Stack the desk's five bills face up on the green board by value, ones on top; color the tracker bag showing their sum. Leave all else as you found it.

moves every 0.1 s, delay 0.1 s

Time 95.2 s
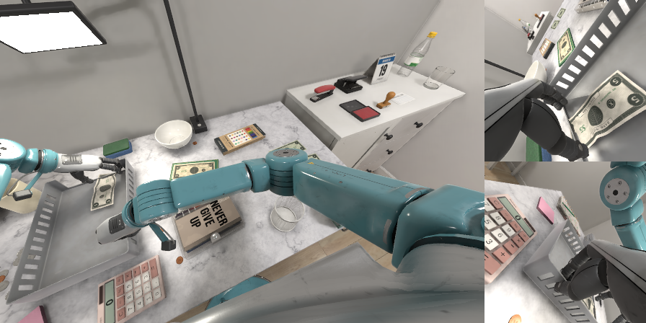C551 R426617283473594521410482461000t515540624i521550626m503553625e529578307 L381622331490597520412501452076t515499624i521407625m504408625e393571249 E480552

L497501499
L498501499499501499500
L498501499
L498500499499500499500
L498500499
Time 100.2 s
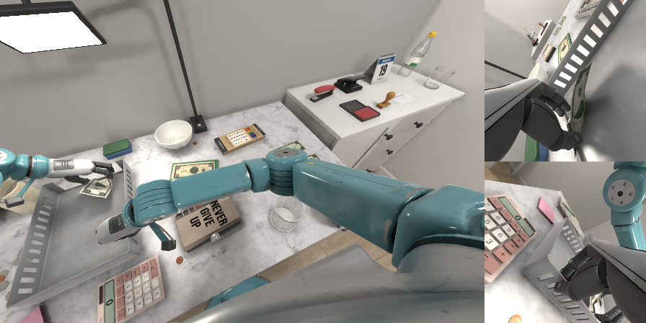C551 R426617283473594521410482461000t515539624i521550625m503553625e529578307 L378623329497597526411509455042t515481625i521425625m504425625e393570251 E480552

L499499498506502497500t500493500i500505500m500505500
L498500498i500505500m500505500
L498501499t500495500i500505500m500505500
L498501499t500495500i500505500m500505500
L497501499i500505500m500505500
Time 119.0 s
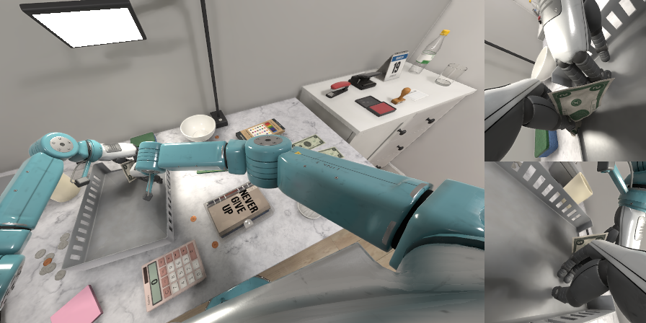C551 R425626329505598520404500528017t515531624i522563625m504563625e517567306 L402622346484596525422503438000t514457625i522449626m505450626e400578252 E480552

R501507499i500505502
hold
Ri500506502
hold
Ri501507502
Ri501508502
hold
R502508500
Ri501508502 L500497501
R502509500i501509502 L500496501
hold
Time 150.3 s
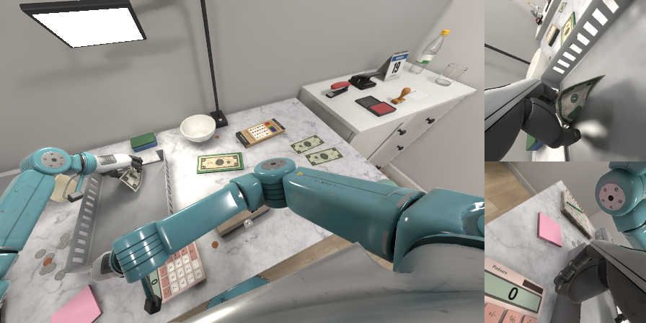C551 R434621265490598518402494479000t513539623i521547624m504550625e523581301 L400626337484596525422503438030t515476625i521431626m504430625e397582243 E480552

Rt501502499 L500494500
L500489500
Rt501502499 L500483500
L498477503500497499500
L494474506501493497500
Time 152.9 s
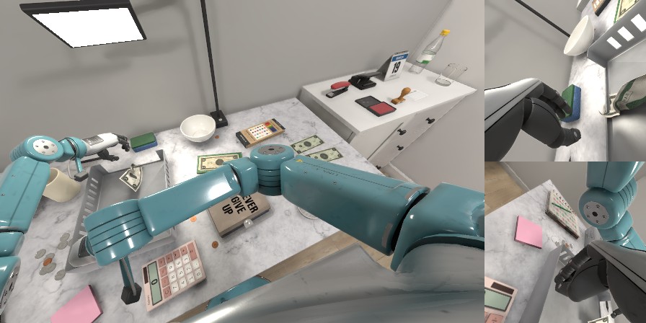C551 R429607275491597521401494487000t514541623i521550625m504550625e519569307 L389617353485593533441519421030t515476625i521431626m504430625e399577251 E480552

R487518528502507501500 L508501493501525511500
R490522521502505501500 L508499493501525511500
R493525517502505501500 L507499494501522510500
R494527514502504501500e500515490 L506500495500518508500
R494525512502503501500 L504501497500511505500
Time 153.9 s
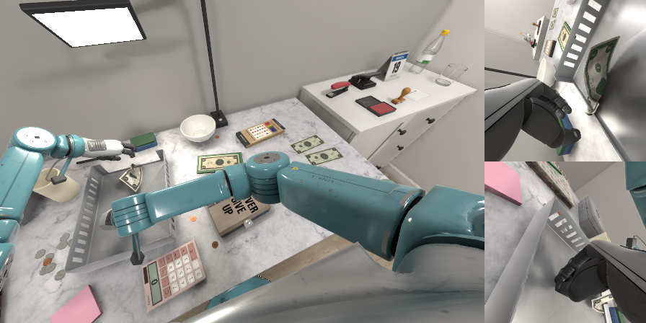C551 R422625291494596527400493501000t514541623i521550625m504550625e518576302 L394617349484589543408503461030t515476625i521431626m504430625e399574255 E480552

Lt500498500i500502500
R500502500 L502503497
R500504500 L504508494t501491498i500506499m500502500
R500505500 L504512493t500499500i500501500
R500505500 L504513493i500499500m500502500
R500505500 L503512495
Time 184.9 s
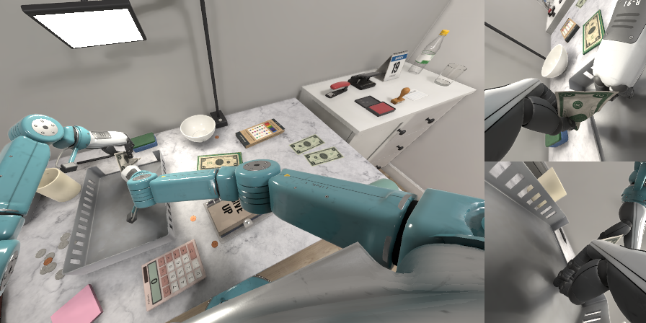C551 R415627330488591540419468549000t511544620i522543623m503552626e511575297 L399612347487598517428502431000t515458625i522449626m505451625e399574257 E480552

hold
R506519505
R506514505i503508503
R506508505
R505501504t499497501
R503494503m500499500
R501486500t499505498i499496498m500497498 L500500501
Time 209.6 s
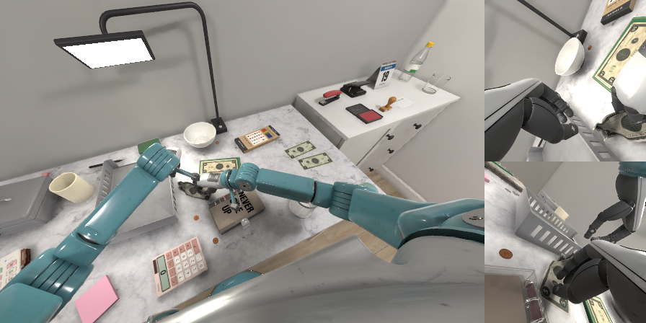C551 R465642327464593509410463523010t515534624i521559626m504559625e573598298 L442620336469595500511503401013t515467625i521439626m504439626e417592254 E480552

hold
R499501500
R499502501
Rt499499500
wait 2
R504502505501500501500t499498501
R508502509
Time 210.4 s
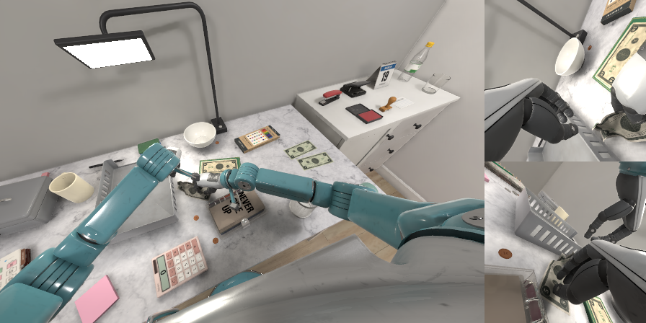C551 R465642328464593509410463523009t515535624i521559626m504559625e572598298 L442620336469595500511503401013t515467625i521439626m504439626e417592255 E480552

R511502510500500500500t499497501
R512501510
R512501510t499495501
R512502509
R512502508t498495501
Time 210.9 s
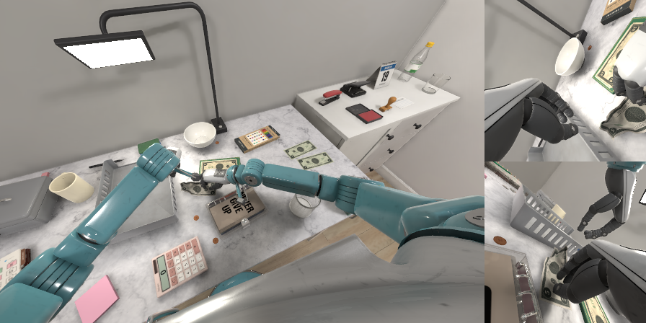C551 R470642333463592509410462523009t516536624i521559626m504560625e576595301 L442620336469595500511503401013t515467625i521439626m504439626e417592255 E480552

R512502507
R508502505t498494501
hold
hold
Rt498494501
L501501499t500497500i500503500m500503500
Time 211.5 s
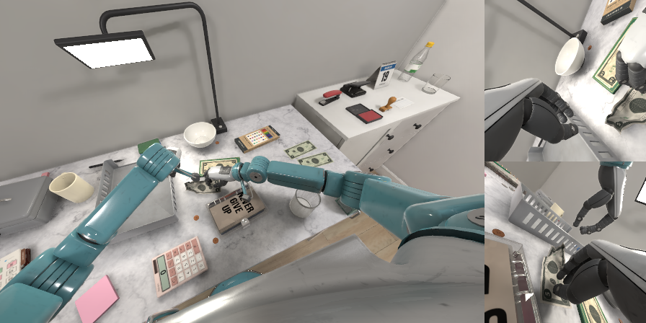C551 R474642335463592509410462523009t515535624i521559626m504560625e579592303 L442620336469595500511503401013t515467625i521439626m504439626e417592255 E480552

L507504494500500501500t501492498i500505499m500503499
R501502500t498493501 L513508488500500503500t500498500i500502500m500502500
L519513484500500504500m500501500
L522516482500500505500
L518515487500500504500
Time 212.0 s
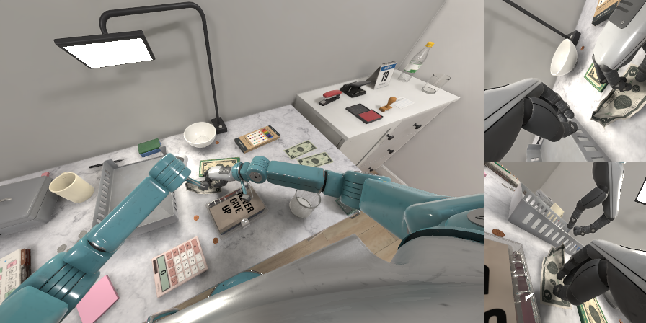C551 R474642335463592509410462523010t515534624i521559626m504560625e579592303 L448624330465594500510504401007t515464624i521442625m504442626e419594253 E480552

Rt499494502 L511513493
L507512498500500502500
L506513499
Rt500495501 L505512501
L504513501499500501500
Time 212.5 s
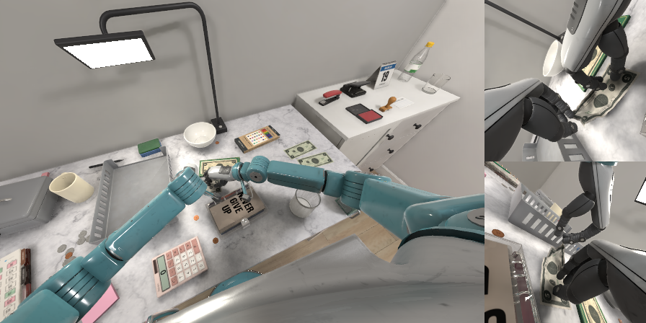C551 R474642335463592509410462523010t515534625i521559626m504560625e579592303 L453631328461592500510505401008t515464624i521442626m504442625e424598251 E480552

L504513502
L503513502500500501500
L502511502
L501510502
L501509502
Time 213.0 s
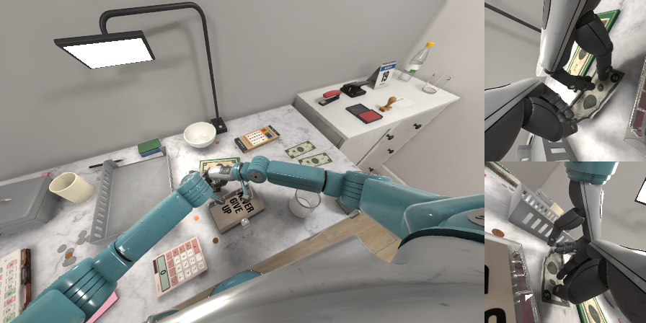C551 R474642335463592509410462523010t515534624i521559626m504560625e579592303 L455637328460591500510504401008t515464624i521442626m504442625e426599251 E480552

L500508502
L500508502
L499508502t500503500i500498500m500497500
Rt500495501 L499507503500500499500t500508500i500492500m500492500
L498505504500500498500t500510500i500490500m500489500
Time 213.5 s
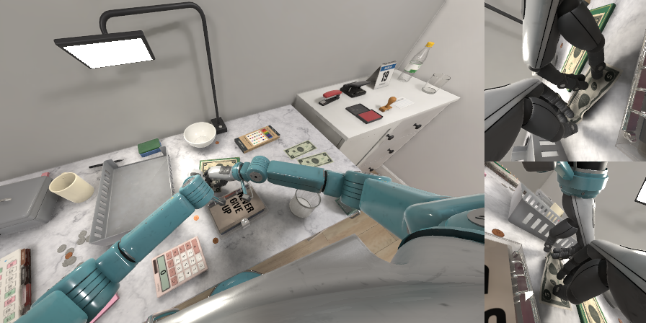C551 R474642335463592509410462523010t515534624i521559626m504560625e579592303 L455642329460592500510504401010t515466624i521441625m504441625e428599250 E480552

L497503503499500497500t500508500i500491500m500492500e496497502
L496502503499500497500i500493500
L496501503499500497500i500495500
L496501503499500497500
L497501502500500498500
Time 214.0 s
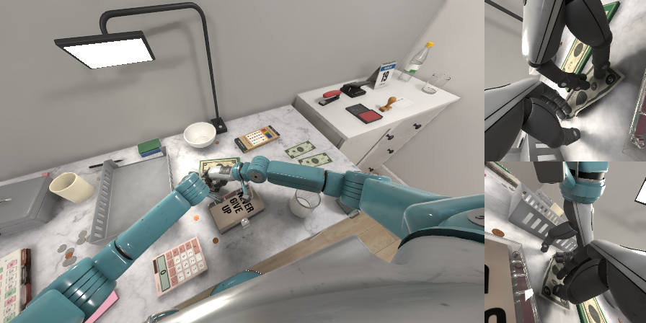C551 R474642335463592509410462523010t515534624i521559626m504560625e579592303 L453643331464593499510502401029t515475624i521430625m504431625e426599251 E480552

L498501501
hold
hold
L496501501i500499501
L493501501i500500501
L492501502
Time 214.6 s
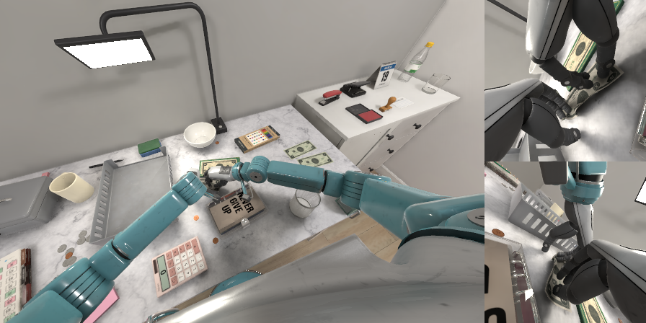C551 R474642335463592509410462523010t515534624i521559626m504560625e579592303 L452643332466594499510503401030t515475624i521430625m504431625e425598251 E480552

L492501502
L492501502i501500500
L492501502
L492501502
L492501501
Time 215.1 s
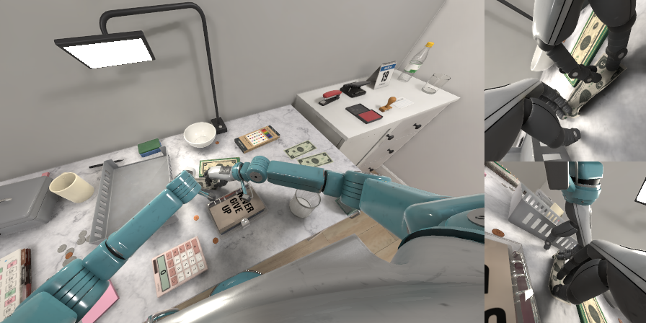C551 R474642335463592509410462523010t515534624i521559626m504560625e579592303 L448643333466594499510503401029t515475624i522431626m504431625e423598250 E480552

L492501501
L493501502i499499500
L495501502
hold
L500501500
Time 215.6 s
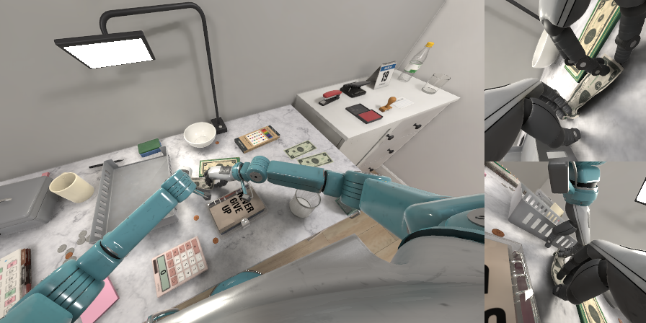C551 R474642335463592509410462523010t515534624i521559626m504560625e579592303 L445643333466594499510503401029t515475624i521431625m504431625e421597250 E480552

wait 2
R500497499t500503501i500494500m500495500
R500490499t500504500
R500486500t500507500i500493500m500495500
R500487501t500507499i500493499m500494500 Li501500500
R500492501t500506500i500493499m500495500
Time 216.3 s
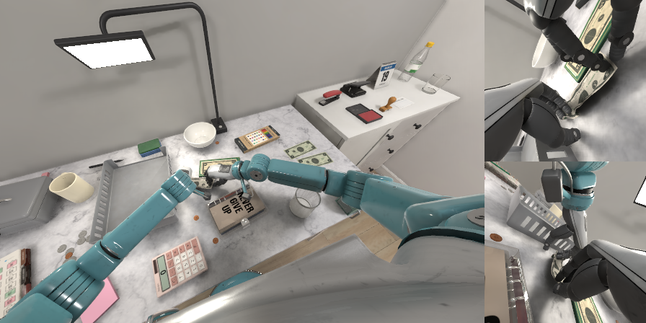C551 R474639335463593509410462523002t515537625i521554626m504555625e580592303 L445643333466594499510503401029t515475624i521431625m504431625e421597250 E480552

Rt500506500m500494500
Rt500506500m500495500
Rm500499499
R500500500t503520492i499487494m501493496
Rt505536483i497478489m501488493 L501501500
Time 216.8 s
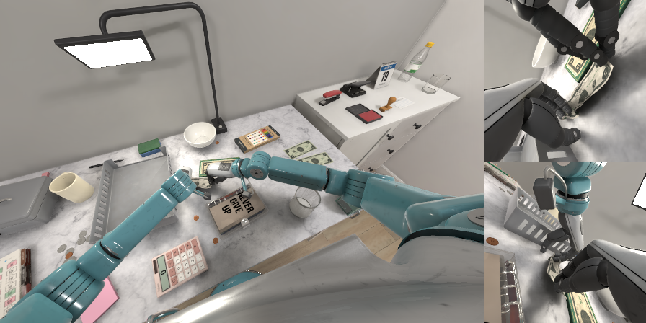C551 R474637335463593509410462522000t514540626i521549625m504549626e580591303 L445643333466594499510503401029t515475624i521431625m504431625e421597250 E480552

Rt507545474i495473484m502484491 L505501499
R500500500t507542476i494477486 L511501498
Ri495476486 L514501497
L514501497t500497500i500502500m500503500
Ri496476485 L513500497t500495500i500505500m500505500
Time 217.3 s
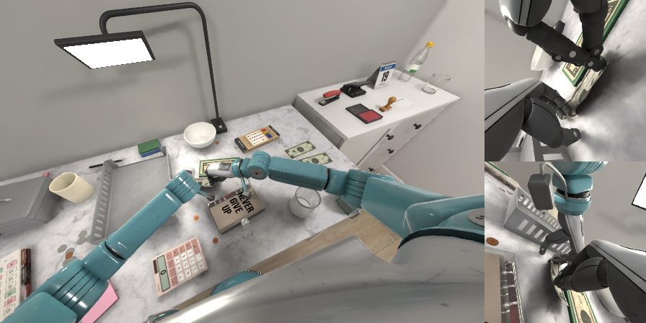C551 R474637335463593509410462522000t513548624i521545624m503548626e580591303 L449643332466594499510503401029t515475624i521431625m504431625e423598250 E480552

L512498497t500495500m500505500
L507491498t500495500i500505500m500505500
Ri496477486 L501484498t500496500i500505500m500505500
L498480498t500496500i500505500m500505500
L498480497t500496500i500505500m500506500e493495504
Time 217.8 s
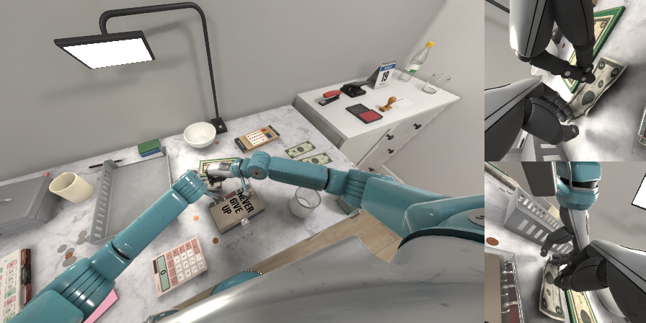C551 R474637335463593509410462522000t512548624i521545624m503548626e581591303 L453640331466594499510503401016t515469624i521438625m504438626e425598251 E480552

Rt502495501i500505502m501503500 L499481497t500495500i500505500m500506500
Rt501494500i501506502m500503500 L499484498t500495500i500505500m500506500
L499490499t500495500i500505500m500506500
Ri501503501 Lt500495500i500506500
Rt501500499i501502500 Lt500495500
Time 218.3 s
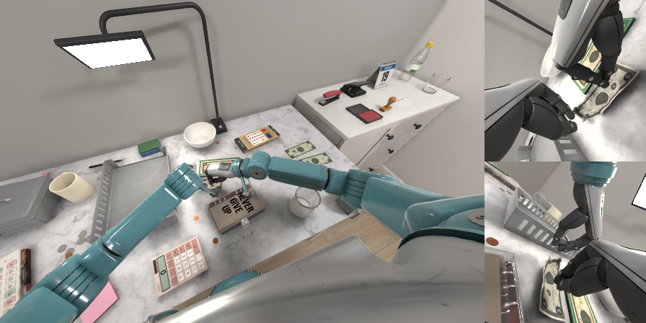C551 R474636335463593509410462522000t512544624i522548625m503551625e581591303 L453631330466594499510503401001t515462625i521445626m504447626e423597252 E480552

L500500500t500494498i500505498m500503498
Lt501483493i499512495m501506497
Rt501502499 Lt502481492i498513494m501506497
Ri501503501m500499500 Lt501489496i499508497m500503499
Lt501498499i499503499m499500500
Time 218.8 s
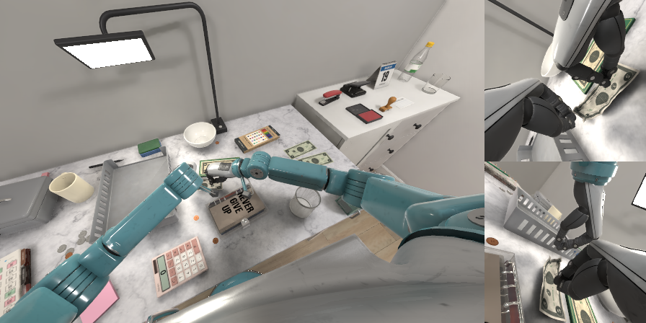C551 R474637335463593509410462522000t512543623i522547624m503551626e581591303 L452631330466594499510503401000t515456624i521449625m505451624e423596252 E480552

Rt501502499 Lt501499499i501502499
Ri501503501
hold
Ri501503501
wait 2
R507493502t500501500i501502501m500500499
R514486505t500496500i502506501m500503500
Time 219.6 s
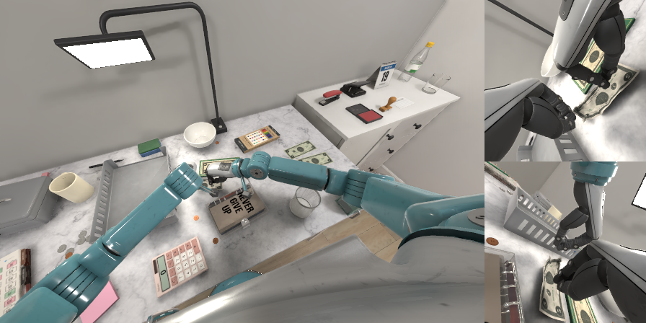C551 R474636335463593509410462522000t512544622i523549625m503551626e581591303 L453631330466594499510503401000t515458623i522449625m504451625e423597252 E480552

R522479508t500491501i501511502m499507501
R526475510t499489501i501512501m499509501 L500500500500500499500
R524477509t500492501i499507500m501506500 L502502502501503495500
R517484506 L504506505502507491500
R509492502t502499500i498500499 L504510506503508488500
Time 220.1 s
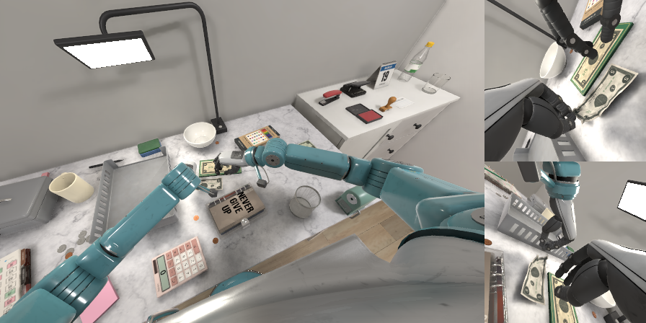C551 R485625339463592509410462523012t512533623i524560626m503560626e591584305 L453631330470595501507503400000t515458623i522449625m504451625e422597251 E480552

L504513506503508487500
Rt502501501 L503515504502505490500
Ri499500500 L502515502501503493500
L501515501500501495500
L500514500500500496500
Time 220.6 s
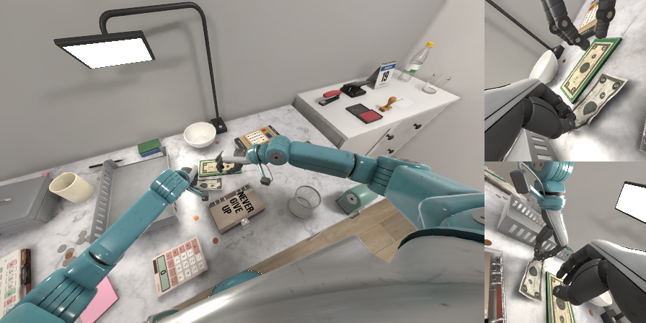C551 R487624340463593509410462522012t514534624i522560626m504560626e593582306 L456639333488599506498506400000t515458623i522449625m504451625e419598246 E480552

Rt501501500i499499500 L499512500500500497500
L499509500500500498500m501502500
L500505500t502484494i498511496m501506498
Lt504470485i497521490m501511495
Lt506463478i497526485m501513492
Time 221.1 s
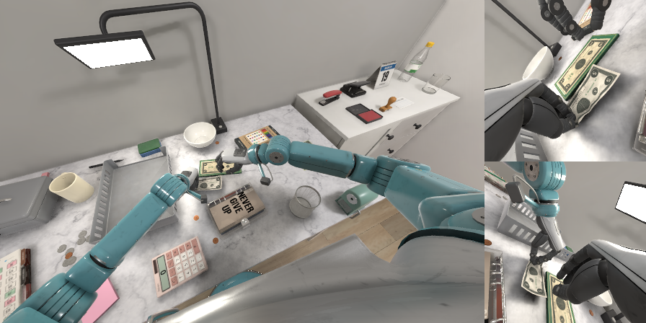C551 R487624340463593509410462522010t515534624i521559626m504560626e593582306 L456643333491599506499506400000t515456623i521450625m505453625e419599244 E480552

Lt506465479
hold
Li497525486m501511493
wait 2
R500500501
hold
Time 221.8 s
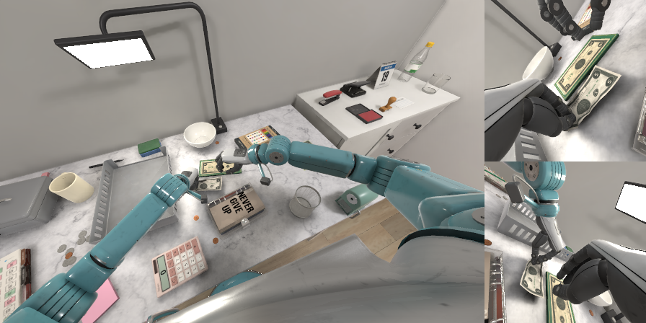C551 R487624340463593509410462522010t515535624i521559626m504560626e593582306 L456643333491599506498506400000t514453622i521451625m504454624e419599244 E480552

hold
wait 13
L500501501498500499500t507468481
L499501501495500498500t506473485i497520489m501508495
L499501501t503492496i499504497m500498499
Lt501503502i500498500m499495501
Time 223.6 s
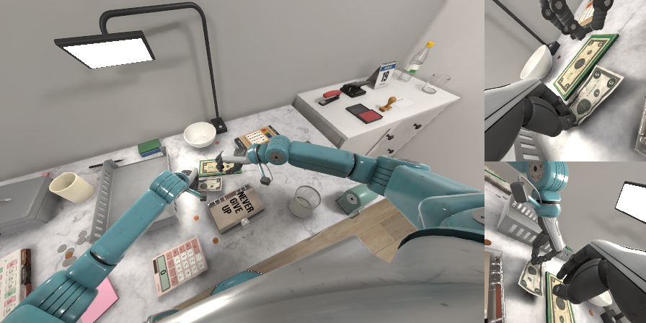C551 R487624340463593509410462522010t515535624i521559626m504560626e593582306 L456643333493600502499502400000t515454622i522450625m506453624e419599246 E480552

L500501501t500511502i500492500m499490501
Lt500508502i499495500m499493501
L499501502t501511501i500490500m500487501
L499501502499500500500t500504500i499494500m499493500
Lt500510500i499490500m500489500
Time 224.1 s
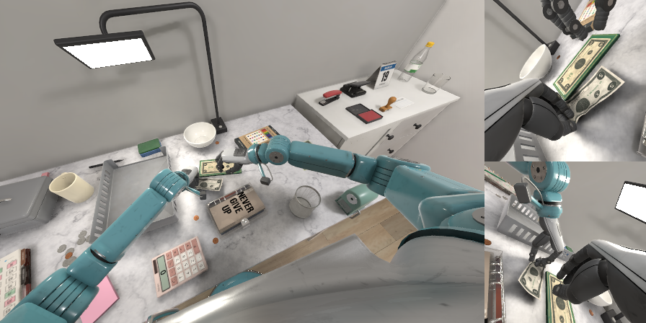C551 R487624340463593509410462522010t515535624i521559626m504560626e593582306 L455643334493600501499501400010t515464624i521439625m504439625e419598247 E480552

L500501501t500507500i499494500m500494500
L500501501t500513500i499489500m500489500
L500501501t500513500i500490499m500490499
L500501501t500512500i500491500m500494500
Lm500502500
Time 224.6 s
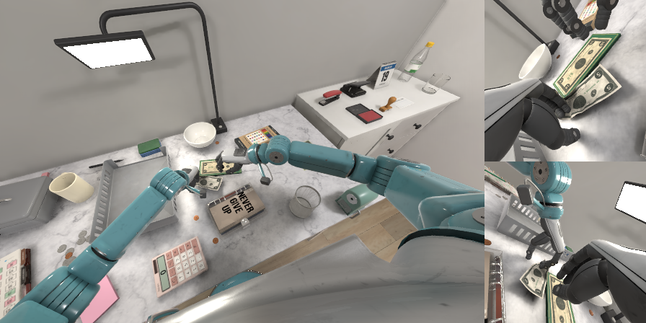C551 R487624340463593509410462522010t515535624i521559626m504560626e593582306 L455643334493600501499501400035t515477624i520427624m504426625e420598247 E480552

Li501499501m500505501
Lt501498500i501498500m501500500
Lt502478496i500511499m500503499
Lt504463489i500521495m500508497
Lt504462485i499525493m500511496
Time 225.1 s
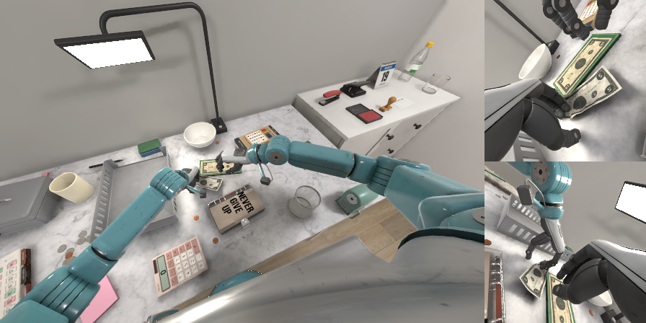C551 R487624340463593509410462522010t515535624i521559626m504560626e593582306 L455644334493600501499501400025t516470622i521430624m504430624e420598247 E480552

Lt503475489i500518494m500511497
Lt500490497i500510498m500506499
Lt500496500i500506499m500501501
Lt499501502i500504500m500499502
Lt498507504i500501501m500498503
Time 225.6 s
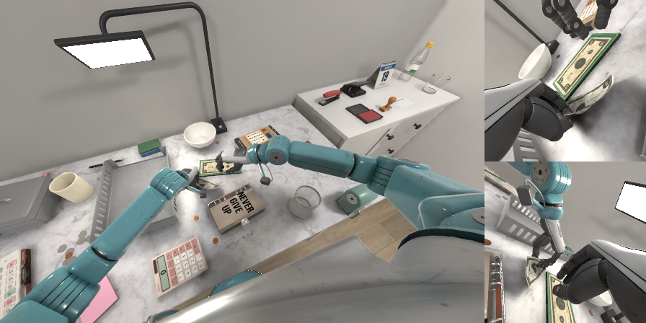C551 R487624340463593509410462522010t515535624i521559626m504560626e593582306 L455644334493600501499501400000t518452619i521439623m504441622e420598247 E480552

Lt498513505i500496502m500496503
Li500496502m500498502
Lt499506502i500497501m500500501
hold
hold
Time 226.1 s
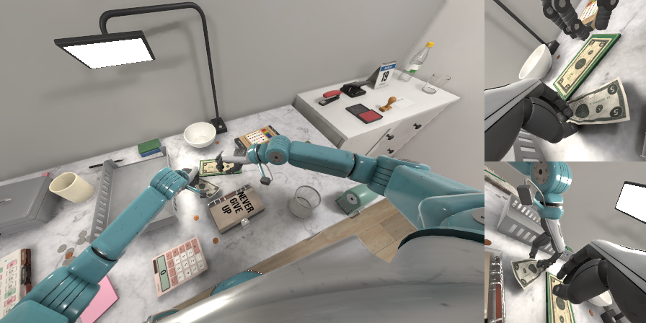C551 R487624340463593509410462522010t515535624i521559626m504560626e593582306 L456643334493600501499501400011t515465624i521438625m504438625e420598247 E480552

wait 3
Lt500505501i500496501m500497500
L500501500t500510501i500493501m500492500
Lt500512500i500491500m500491499
Lt500511500i500492500m500493500
Lt500509500i500494500
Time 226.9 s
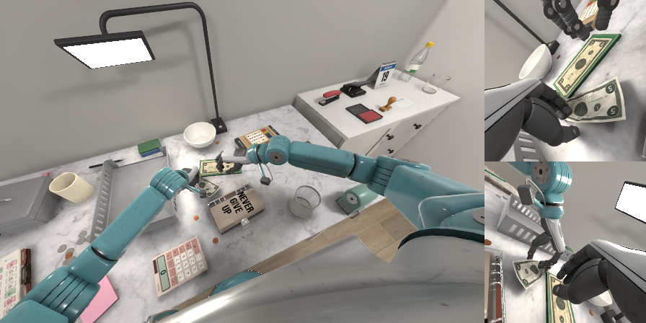C551 R487624340463593509410462522010t515534624i521559626m504560626e593582306 L456643334493600501499501400027t515473624i521432625m504431625e420598247 E480552

Lt500507500
hold
hold
Li501498500
Lt500493499i500503499m500502499
Lt501484497i500508498m500505498
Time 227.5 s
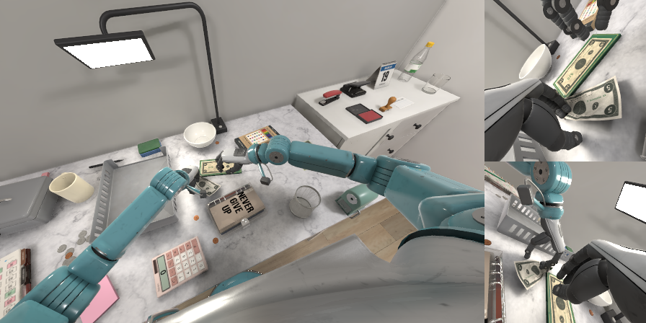C551 R487624340463593509410462522010t515535624i521559626m504560626e593582306 L456643334493600501499501400037t515481624i521428625m504429625e420598247 E480552

Lt502476495i499514497m500508498
Lt500503501i500498501m500498501
hold
hold
Lt499507501i500495501
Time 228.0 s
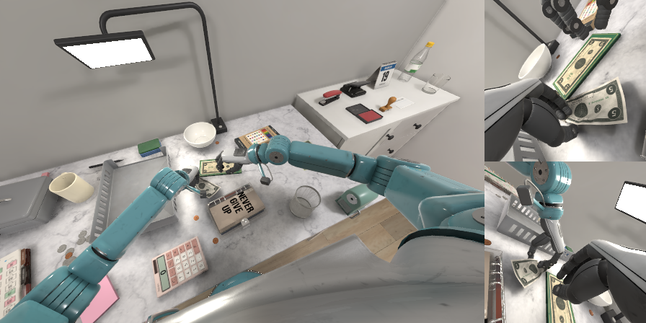C551 R487624340463593509410462522010t515535624i521559626m504560626e593582306 L456644334493600501499501400025t516472623i521433625m504431625e420598247 E480552

R500500500 Li500496501
Lt500503501
hold
Li501498500
Lt500501500
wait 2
L499501497500494500500
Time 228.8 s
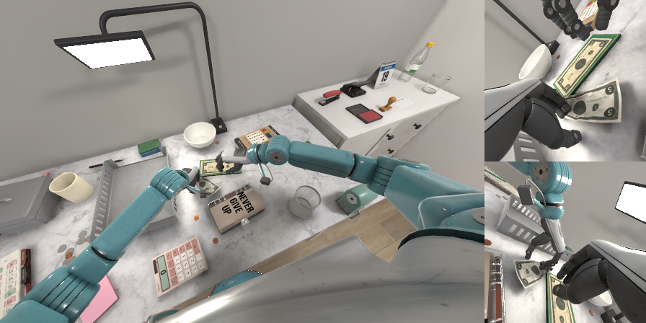C551 R487624340463593509410462522010t515535624i521559626m504560626e593582306 L456643334493600501499501400035t515478625i522427625m504429625e420598247 E480552

L499501494500488500500i500501500
L499501493500484500500t501500500
L499501493500483500500e510505498
L499501494500483500500i499501500
L499501494500483501500
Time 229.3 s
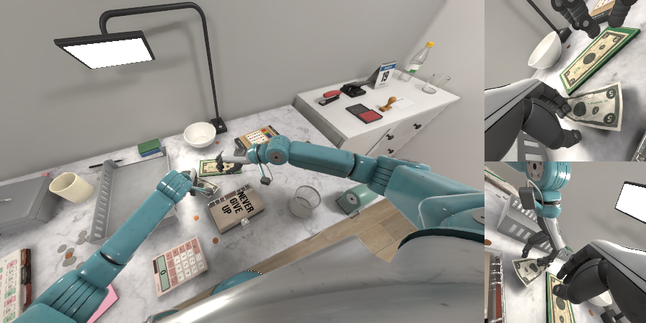C551 R487624340463593509410462522010t515535624i521559626m504560626e593582306 L455643331494600499522501402034t515478625i522428625m504429625e423600246 E480552

L499501494500483501500
L500501495500484500500i500501500
L499501495500485500500t499500500
L499501496500487500500
L500501498500492501500
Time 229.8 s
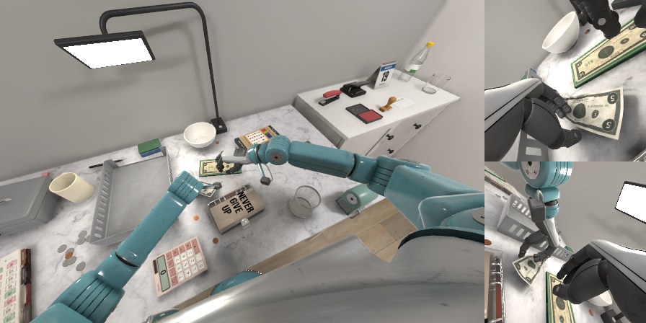C551 R487624340463593509410462522010t515535624i521559626m504560626e593582306 L455643328494600498551501414033t515477624i521430625m504429625e431603246 E480552

hold
hold
L499499496t501501500
L498496493
L497488494500500500500
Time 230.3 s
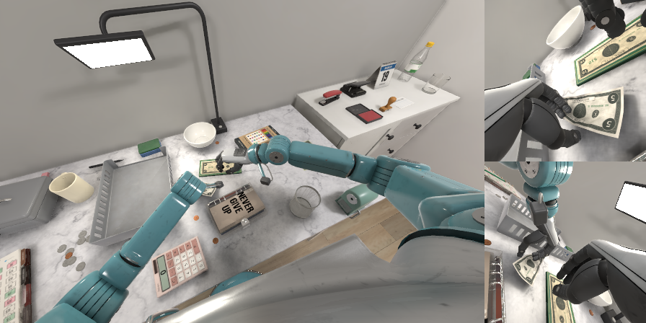C551 R487624340463593509410462522010t515535624i521559626m504560626e593582306 L455643327493600497553501415033t515478624i521430625m504429625e432603246 E480552

L498480497t500497500i500503500m500503500
L499477499500503500500t500491500i500508500m500509500
L498480500501508499500t500488500i500512500m500512500
L497488501503515499500t500488500i500511500m500511500e479496496
L497495503504521499500t500496499i500504499m500502499
